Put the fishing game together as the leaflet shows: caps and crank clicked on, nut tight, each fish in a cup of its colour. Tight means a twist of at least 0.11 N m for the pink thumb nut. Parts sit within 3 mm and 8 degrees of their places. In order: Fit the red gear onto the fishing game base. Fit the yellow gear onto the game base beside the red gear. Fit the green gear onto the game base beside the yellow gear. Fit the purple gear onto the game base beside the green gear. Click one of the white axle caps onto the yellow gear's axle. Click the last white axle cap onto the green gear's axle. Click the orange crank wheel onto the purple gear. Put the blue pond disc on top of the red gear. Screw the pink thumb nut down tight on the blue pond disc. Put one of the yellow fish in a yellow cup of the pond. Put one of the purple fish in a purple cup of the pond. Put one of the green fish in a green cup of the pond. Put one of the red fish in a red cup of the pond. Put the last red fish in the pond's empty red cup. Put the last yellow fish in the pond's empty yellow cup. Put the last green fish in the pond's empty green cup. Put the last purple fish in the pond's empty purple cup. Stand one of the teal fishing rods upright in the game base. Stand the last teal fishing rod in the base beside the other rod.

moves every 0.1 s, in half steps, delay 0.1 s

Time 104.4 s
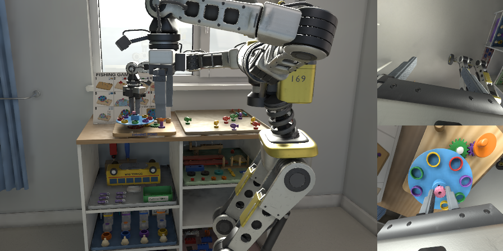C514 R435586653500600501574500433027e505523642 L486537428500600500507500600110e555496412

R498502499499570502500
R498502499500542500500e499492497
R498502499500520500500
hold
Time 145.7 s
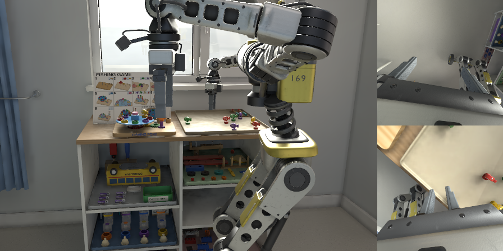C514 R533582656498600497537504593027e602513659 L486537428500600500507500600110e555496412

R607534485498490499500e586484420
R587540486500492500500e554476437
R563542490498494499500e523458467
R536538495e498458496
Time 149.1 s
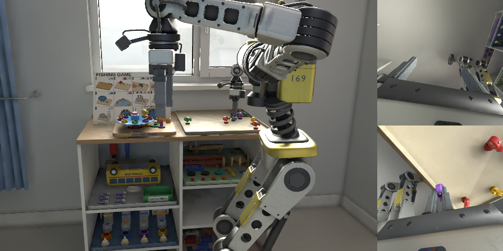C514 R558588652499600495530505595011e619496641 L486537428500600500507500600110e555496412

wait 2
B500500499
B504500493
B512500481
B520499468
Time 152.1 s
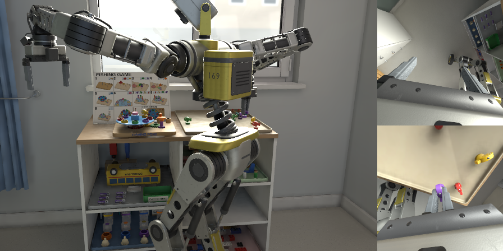C514 R569587661496600497574505567011e619498621 L388537517500600500563500577110e435496464

R374484527503458499500e462548632
R366484525502456501500e440550640
R366484522502454501500e419548636
R364484516502454501500e403548623
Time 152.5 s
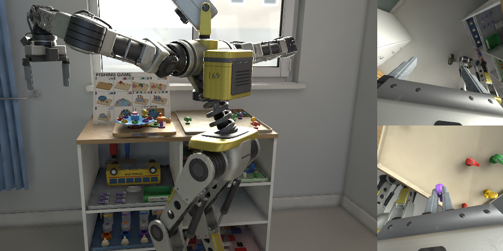C514 R543584666497600497550504586011e610507649 L388537517500600500563500577110e435496464

R365484512503454502500
R364482509503454502500
R362482505502454501500
R362484501502452501500e357526561
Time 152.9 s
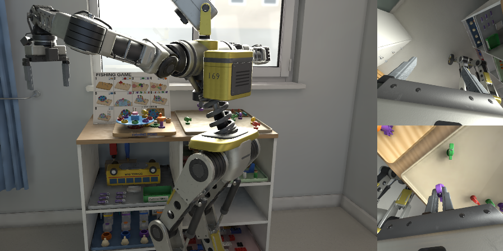C514 R513580669498600498517502598011e586517673 L388537517500600500563500577110e435496464

R365484497502452501500e359516544
R365482493503454499500e357508528
R364484490503454499500
R366486491503454502500
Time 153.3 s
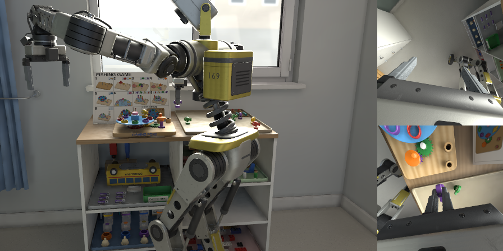C514 R483576669499600498481502598011e554521683 L388537517500600500563500577110e435496464

R369488491503456502500
R373490491502456501500
R376494490502458501500
R380500491502460501500
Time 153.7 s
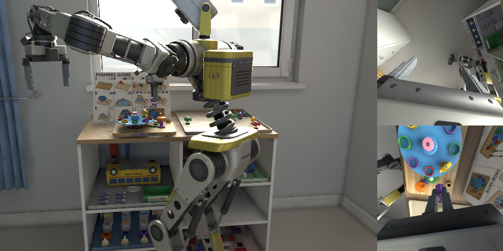C514 R454573666500600499449501586011e525521680 L388537517500600500563500577110e435496464

R387504492502460501500
R396516493502464501500
R409530495502468501500
R440546498501480503500
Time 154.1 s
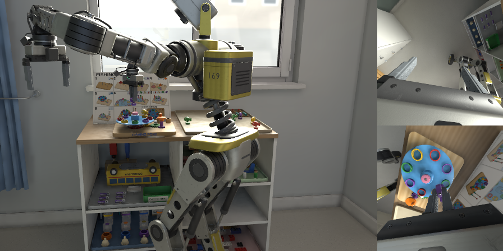C514 R429574664501600499427501568011e501520668 L388537517500600500563500577110e435496464

R473556502501490503500
R492548505
R498532503502500501500
R500516500
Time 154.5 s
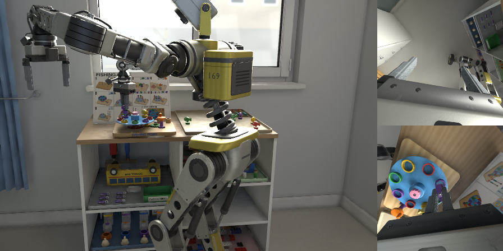C514 R421584664500600499420500560011e493524659 L388537517500600500563500577110e435496464

hold
hold
hold
R500500500498500499500
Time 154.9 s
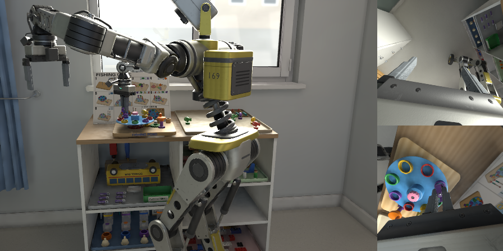C514 R421586664500600500420500560011e493525659 L388537517500600500563500577110e435496464

R500502500
R500506500
R500508500
R500512500
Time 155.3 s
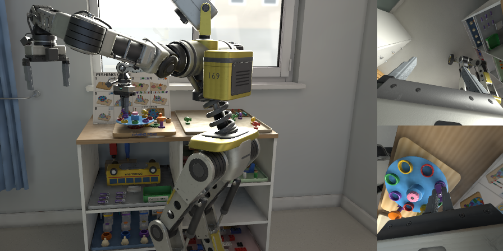C514 R421587664500600499420501560011e492526659 L388537517500600500563500577110e435496464

R500516500
R499514502
R499508502
hold
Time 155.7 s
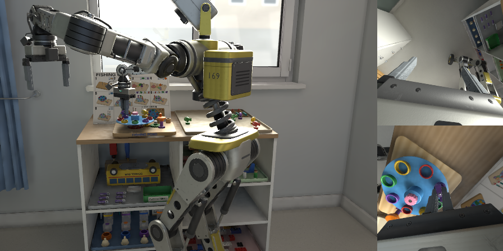C514 R421589664500600499420501560011e492527658 L388537517500600500563500577110e435496464

hold
hold
R500500500498500499516
hold
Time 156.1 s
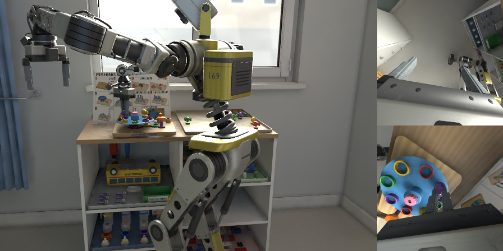C514 R421590664500600499420501560016e492527658 L388537517500600500563500577110e435496464

hold
hold
R500494500
R500480500
R502458501502502501500
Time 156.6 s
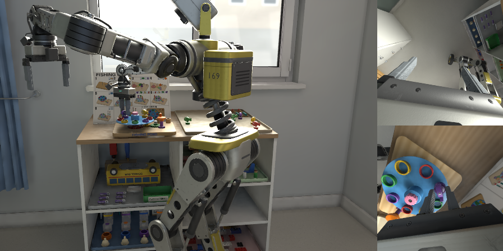C514 R421589664501600499420501560027e492527658 L388537517500600500563500577110e435496464

R508434503500504500500
R531430508500516500500
R566444518500534500500
R596470527500548500500
